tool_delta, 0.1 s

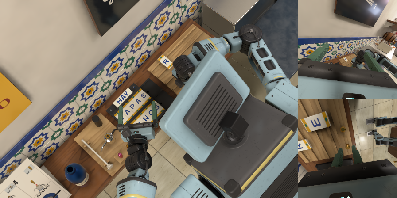R -50 1831 760, 0 100 0, 72 0 -70, 28. L -217 1482 540, -5 12 99, 99 -10 6, 110. Base. Camera 1887, -11 93 36, 99 12 0

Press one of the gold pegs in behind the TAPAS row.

R499500503499500499500 L500500500 B500500500
